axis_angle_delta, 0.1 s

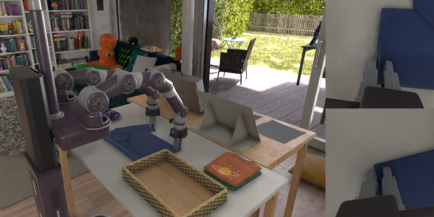R 527 -214 814, -9 0 -100, -100 0 9, 13. L 598 122 814, -4 2 -100, -87 48 4, 13. Base. Camera -378 -1197 1602, 58 72 -38, 78 -63 0

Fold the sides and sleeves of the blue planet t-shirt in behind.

right position: -0.3 0.0 -0.2; rotation: -0.04 0.09 1.00 0.5; gripper: 0.9
left position: -0.3 0.2 -0.7; rotation: -0.95 0.30 0.00 0.5; gripper: 1.0
base: 0.0 0.0 0.0
